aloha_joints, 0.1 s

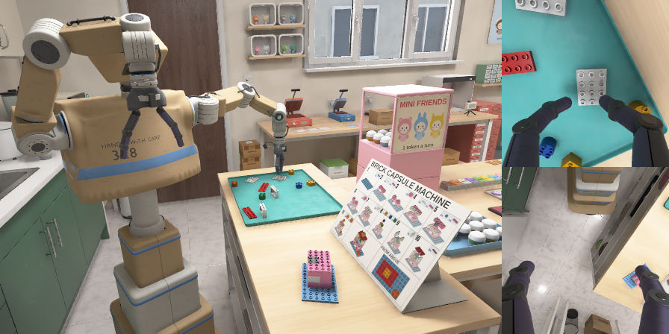R joints 148 -8 -114 72 -84 63 70, 339 -54 419, 0 0 -100, 0 100 0, 126, tips 0 -74 146, 0 74 147. L joints 76 120 -116 67 -55 21 -15, -58 732 56, 0 0 -100, -54 84 0, 34, tips 0 26 146, 0 -25 147. Torso joints 543. Base. Camera 1116 -339 629, -75 57 -33, 61 79 -4
[1.321, 2.088, -2.029, 1.176, -0.966, 0.367, -0.260, 0.27, 0.000, 0.026, 0.146, 0.000, -0.025, 0.147, 2.584, -0.142, -1.985, 1.252, -1.462, 1.106, 1.230, 1.00, 0.000, -0.074, 0.146, 0.000, 0.074, 0.147, 0.543, 0.000, 0.000, 0.000]

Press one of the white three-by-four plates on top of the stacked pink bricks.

[1.318, 2.092, -2.022, 1.185, -0.969, 0.361, -0.257, 0.27, 0.000, 0.025, 0.146, 0.000, -0.025, 0.146, 2.582, -0.137, -1.986, 1.254, -1.461, 1.105, 1.228, 1.00, 0.000, -0.074, 0.146, 0.000, 0.074, 0.147, 0.543, -0.013, 0.006, 0.002]
